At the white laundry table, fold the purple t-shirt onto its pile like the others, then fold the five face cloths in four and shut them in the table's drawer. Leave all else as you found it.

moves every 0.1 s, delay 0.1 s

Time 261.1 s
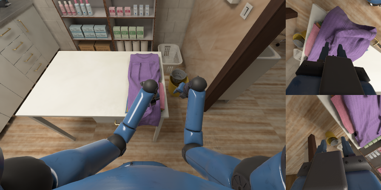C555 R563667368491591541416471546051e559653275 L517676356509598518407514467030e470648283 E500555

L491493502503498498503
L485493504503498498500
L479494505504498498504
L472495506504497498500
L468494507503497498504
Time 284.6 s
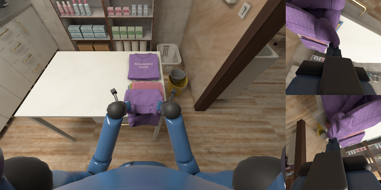C555 R533667344501583556402488519004e556658246 L475666345500583556402511484006e448658248 E500555

R500519481492500500500 L500519481492500500500
R500518482492500500500 L500517482492500500500
R500516483492500500500 L500517483492500500500
R500516484492500500500 L500517484492500500500
R500517484492500500500 L500517484492500500500
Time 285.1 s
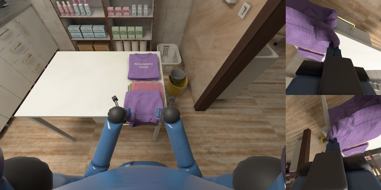C555 R533676334501590543402491520004e557658241 L475676335500590543402509482006e446658244 E500555

R500517484491500500500 L500517484491500500500
R500517485491500500500 L500516485491500500500
R500516486492500500500 L500515486492500500500
R500514488493500500500 L500514488493500500500
R500511490494500500500 L500512490494500500500
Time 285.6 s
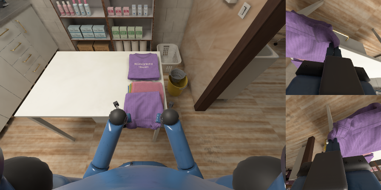C555 R533685326500596528402494521004e558658239 L475685327500596528402506481006e445658242 E500555

R501508493496500500500 L500508493496500500500
R500505495497500500500 L500505495498500500500
R500503498
hold
L500500500
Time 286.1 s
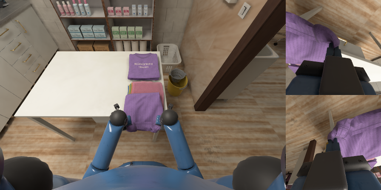C555 R533688324500597524402495522004e558658239 L475688325500597525402505481006e445658241 E500555

R500499500
hold
hold
hold
R500499499
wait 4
L500500500499500500510
L500500500499500500503
